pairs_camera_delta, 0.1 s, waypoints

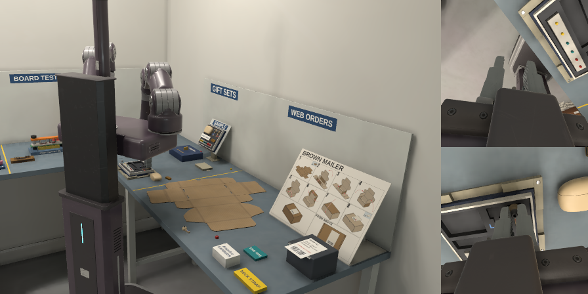R -366 89 2019, -4 95 30, 53 27 -80, 10. L -558 34 2008, -4 96 29, 95 13 -28, 30. Base. Camera 742, 4 -95 -29

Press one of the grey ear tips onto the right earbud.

R: position x=+1 y=+1 z=-1 rotation rx=-0.4 ry=+0.2 rz=+0.5 grip=-6 | L: position x=+0 y=-1 z=+0 rotation rx=+0.0 ry=+0.0 rz=+0.1 | base forward=+1 left=+0 turn_left=+0.0
